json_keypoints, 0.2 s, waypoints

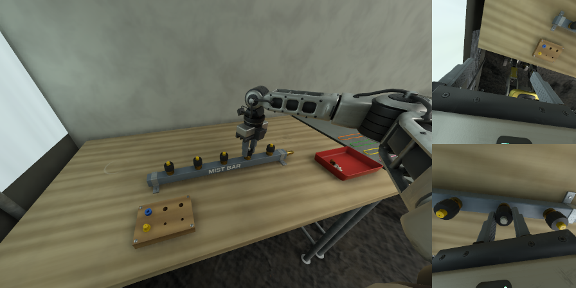R 499 -303 74, 0 0 -100, 27 -96 0, 30. L 380 299 373, 0 0 -100, 0 -100 0, 110. Base. Head -20 34. Camera 123 -30 416, 77 -28 -57, -34 -94 0
{"right": {"points": [498.9, -303.8, 193.9, 492.2, -279.1, 74.0, 505.7, -327.7, 73.8]}, "left": {"points": [379.7, 299.5, 493.4, 380.0, 234.5, 373.4, 379.8, 364.5, 373.4]}, "base": [0.0, 0.0, 0.000], "head": [-0.352, 0.602]}

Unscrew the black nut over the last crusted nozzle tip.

{"right": {"points": [499.0, -303.7, 193.7, 491.4, -284.4, 73.7, 506.6, -322.2, 73.6]}}
